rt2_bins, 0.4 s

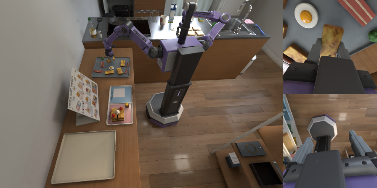R 379 -191 278, 0 0 -100, 0 -100 0, 94. L 388 616 63, 1 1 -100, 88 47 1, 42. Base. Camera -865 604 1044, 57 -17 -80, -25 -97 2

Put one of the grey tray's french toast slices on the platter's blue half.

0 128 128 128 128 128 128 0 52 125 131 128 128 100 148 128 128 128
